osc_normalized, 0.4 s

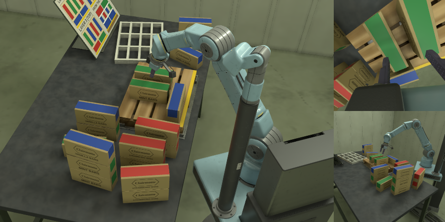R 574 267 925, 19 17 -97, 68 -73 0, 72. Base. Camera -735 663 2072, 66 -24 -71, -31 -95 3

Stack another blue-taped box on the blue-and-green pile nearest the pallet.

[0.123, -0.222, 0.046, 0.095, -0.141, -0.427, -1.00, 0.000, 0.000, 0.000]
